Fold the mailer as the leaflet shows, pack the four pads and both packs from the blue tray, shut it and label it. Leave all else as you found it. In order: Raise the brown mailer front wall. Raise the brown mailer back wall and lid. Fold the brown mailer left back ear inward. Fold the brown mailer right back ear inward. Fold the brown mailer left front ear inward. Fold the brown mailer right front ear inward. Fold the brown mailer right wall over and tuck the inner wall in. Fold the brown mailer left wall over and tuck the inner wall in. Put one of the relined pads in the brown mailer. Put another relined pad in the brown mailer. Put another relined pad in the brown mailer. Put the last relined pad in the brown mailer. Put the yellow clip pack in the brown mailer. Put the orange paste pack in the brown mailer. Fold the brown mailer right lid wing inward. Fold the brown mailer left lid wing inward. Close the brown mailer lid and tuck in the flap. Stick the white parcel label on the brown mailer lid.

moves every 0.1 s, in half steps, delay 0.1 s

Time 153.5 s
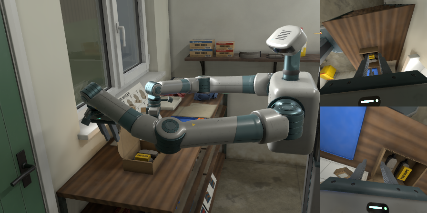C521 R487686636499600500491500400054e559630682 L443649552514590540405500532035e504615486

R591504612501456497500
R592504609501456497500
R592504609499456498500
R592504609499456498500e600498581
R592504611500456500500e602492576
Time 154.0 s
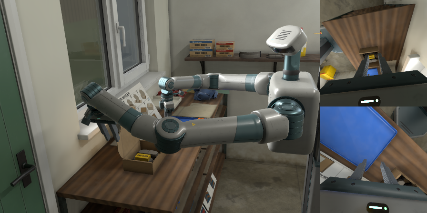C521 R505687659499600500522500402054e578632702 L443649553514590540405500533035e504615486

R592504611500456500500
R592504609500454500500
R590504610499454498500
R590504610501456497500
R590504610502456499500
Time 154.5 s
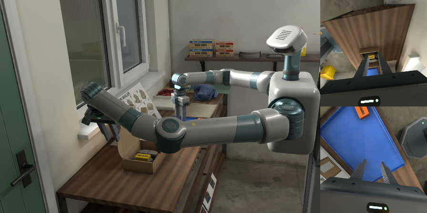C521 R523689681499600499551500414054e601631717 L443649553514591540405500533035e504615486

R592504609502456499500
R592504609500456500500
R592502609500456500500
R592502609500454500500e603482522
R592504609502454499500e596480516
